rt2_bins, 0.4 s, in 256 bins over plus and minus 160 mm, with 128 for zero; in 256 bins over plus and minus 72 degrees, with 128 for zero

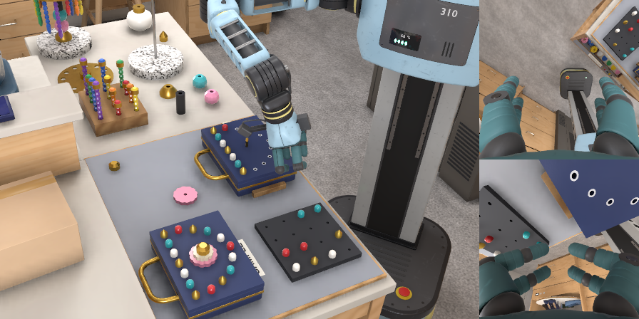R 458 -156 93, -11 32 -94, -95 -30 1, 22, tips 18 -20 109, 19 19 109, -19 19 109, -19 -19 109. L 474 234 343, 0 0 -100, 0 -100 0, 112, tips 19 66 131, 19 -66 131, -19 -66 131, -19 66 131. Base. Camera 1408 129 920, -71 -31 -64, -42 90 3

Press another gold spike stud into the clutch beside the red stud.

0 163 194 127 128 128 116 204 128 128 128 128 128 128 128 128 128 128 128 128 128 128 128 128 128 128 0 128 128 128 128 128 128 128 128 128 128 128 128 128 128 128
